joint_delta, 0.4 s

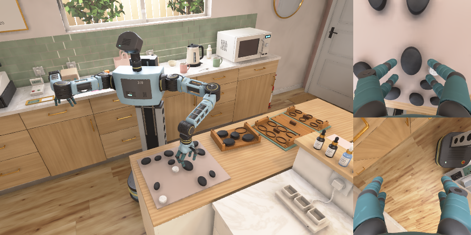R joints 98 27 84 116 83 89 -52, 78 -591 181, 0 0 -100, 0 100 0, 112, tips 19 -66 131, 19 66 131, -19 66 131, -19 -66 131. L joints 88 73 -103 103 -94 76 -12, 447 364 65, 0 0 -100, 73 -68 0, 59, tips 19 38 131, 19 -38 131, -19 -38 131, -19 38 131. Torso joints 682. Base. Camera 1317 476 916, -83 -15 -54, -15 99 -4

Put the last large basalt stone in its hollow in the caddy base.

R500499500500500500500500 L490500496494496487496501t500499500i500500500m500499500r500500500 B500500500
